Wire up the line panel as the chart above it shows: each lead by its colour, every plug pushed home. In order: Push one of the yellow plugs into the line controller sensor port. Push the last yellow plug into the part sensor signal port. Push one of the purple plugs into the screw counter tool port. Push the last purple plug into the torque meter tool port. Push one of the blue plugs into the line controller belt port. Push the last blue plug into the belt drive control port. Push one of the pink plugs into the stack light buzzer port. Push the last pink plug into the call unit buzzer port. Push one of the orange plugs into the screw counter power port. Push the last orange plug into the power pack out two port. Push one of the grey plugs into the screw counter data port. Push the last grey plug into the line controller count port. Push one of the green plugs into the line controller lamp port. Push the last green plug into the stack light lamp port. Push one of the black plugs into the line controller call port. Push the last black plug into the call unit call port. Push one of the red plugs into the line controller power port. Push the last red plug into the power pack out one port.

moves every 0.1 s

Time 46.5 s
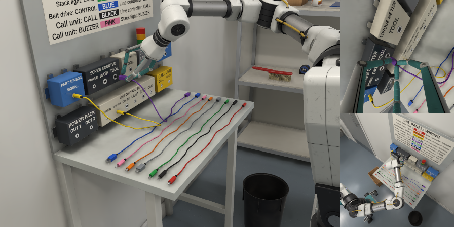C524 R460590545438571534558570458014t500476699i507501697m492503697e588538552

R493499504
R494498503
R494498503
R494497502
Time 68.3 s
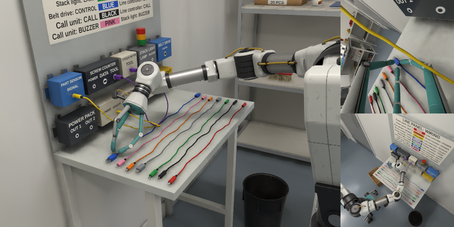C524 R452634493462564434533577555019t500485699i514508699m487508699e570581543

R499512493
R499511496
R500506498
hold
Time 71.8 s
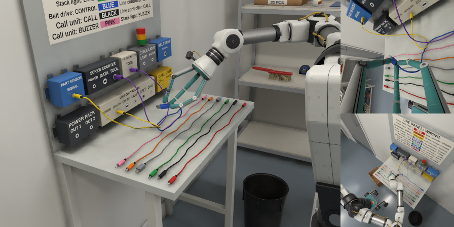C524 R500606517429567478564575520014t500476699i507501697m492501697e635555557

R537498548500524500500
R535500548500525500500
R534502549500525501500
R532505548500525501500
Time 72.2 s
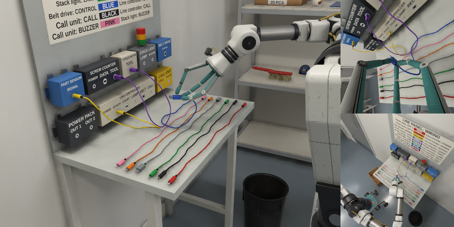C524 R509606534425566496566575503014t500476699i507501697m492501697e651556552

R529509548501525501500
R523517547501525500500
R514524547501524500500
R496527546500522499500
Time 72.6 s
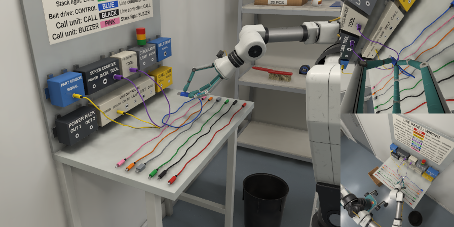C524 R517612554427565520563576482014t500476699i507501697m492501697e659557549

R477527545500520499500e461497517
R459523542500516497500e442495523
R449518539500513497500e434493523
R446513535499510497500
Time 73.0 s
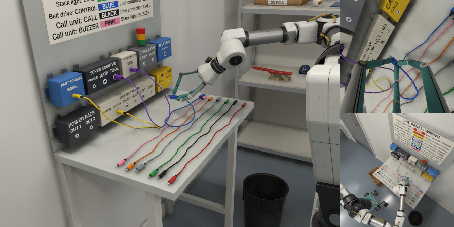C524 R504621569433567532561574470014t500476699i507501697m492501697e642556555

R447510532499508497500
R453507527499506498500
R459506523500504498500
R468503518
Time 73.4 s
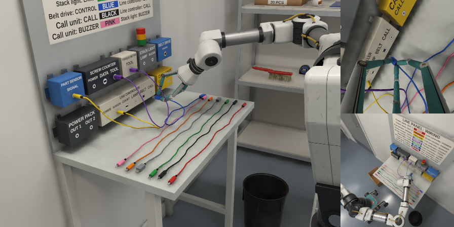C524 R488624578438570535561572466014t500476699i507501697m492502697e623555558

R475501514
R485500508
hold
hold
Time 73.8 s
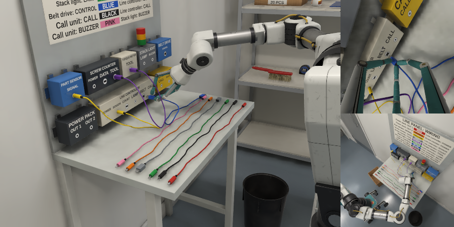C524 R483625581438570535561572465014t500476699i507501697m492502697e616556558

R500498499501501501500
Re499498500
hold
R500498498500500500500
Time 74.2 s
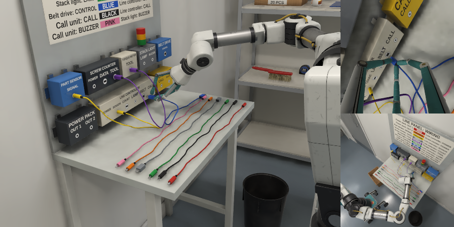C524 R483625582438569536560572465014t500476699i507501697m492502697e616555558

hold
hold
hold
R498500501499500500500
R495501503
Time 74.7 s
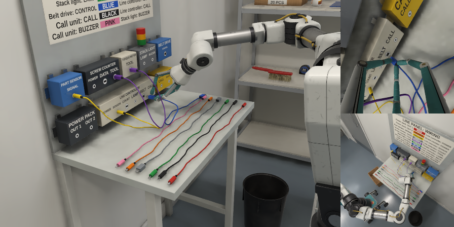C524 R483625582438569536560572465014t500476699i507501697m492502697e615555558

R493501504499500500500
R493500503499500500500
R493499503
R494498502
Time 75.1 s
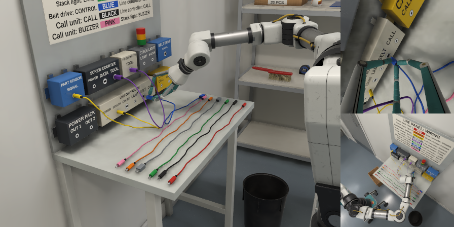C524 R480625583438570535560571464014t500476699i507501697m492502697e613555558

R494498503
R494497502
R495497501
hold
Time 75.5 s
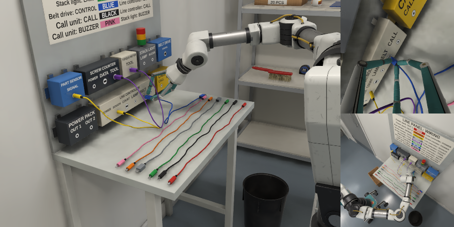C524 R479625584438570535560571464014t500476699i508502697m493503697e611556558

hold
hold
R496497501500501502500
R493496503499502504500
R491495504
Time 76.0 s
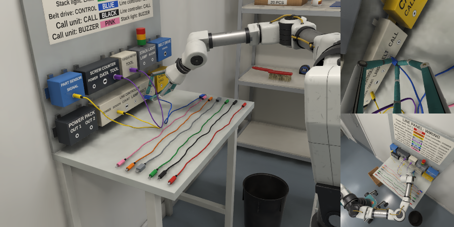C524 R478625585437569535559572463015t500476699i508504697m493504697e611556558

R490494504
R490493505
R490494505
R489494506i487490495m513490495
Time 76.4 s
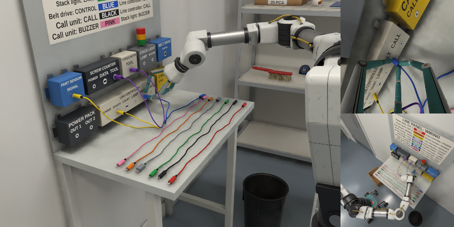C524 R476624585437569535558572462019t500476699i508508698m492509698e609556558

R490495504501500501500
R491494504i487491495m513491495
hold
hold
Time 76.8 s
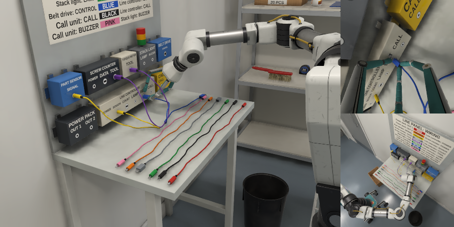C524 R475623586437570535558572462023t500476699i509512698m492513698e608556558

hold
R497500500t500503500i505496501m495495501
R501503498t500505500
R504505496t500505500i505496501m495495501
R507505494t500505500i504497501
